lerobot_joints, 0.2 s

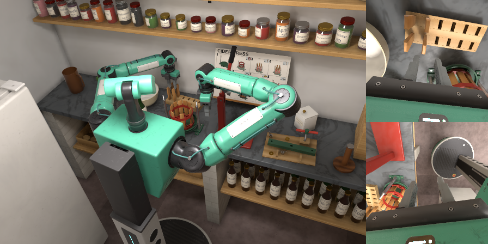R joints 132 43 -102 128 -55 86 -27, 381 -144 360, -1 0 -100, -95 -31 1, 42. L joints 90 40 -91 77 90 -88 36, 702 287 163, 0 0 -100, -1 -100 0, 31. Torso joints 706. Base. Camera -611 -712 1341, 60 44 -67, 50 -86 -11
{"right_j1.pos": 131.7, "right_j2.pos": 42.6, "right_j3.pos": -101.9, "right_j4.pos": 128.3, "right_j5.pos": -55.4, "right_j6.pos": 85.7, "right_j7.pos": -27.1, "right_grip.pos": 38, "left_j1.pos": 89.8, "left_j2.pos": 40.1, "left_j3.pos": -91.3, "left_j4.pos": 76.9, "left_j5.pos": 90.0, "left_j6.pos": -88.4, "left_j7.pos": 36.4, "left_grip.pos": 28, "t1.pos": 705.6, "forward.pos": 0.0, "left.pos": 0.0, "turn_left.pos": 0.0}

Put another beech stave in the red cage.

{"right_j1.pos": 131.7, "right_j2.pos": 42.7, "right_j3.pos": -101.9, "right_j4.pos": 128.3, "right_j5.pos": -55.4, "right_j6.pos": 85.6, "right_j7.pos": -27.0, "right_grip.pos": 38, "left_j1.pos": 89.0, "left_j2.pos": 39.2, "left_j3.pos": -91.3, "left_j4.pos": 73.4, "left_j5.pos": 89.2, "left_j6.pos": -87.4, "left_j7.pos": 34.7, "left_grip.pos": 28, "t1.pos": 705.7, "forward.pos": -0.1, "left.pos": 0.2, "turn_left.pos": 0.0}
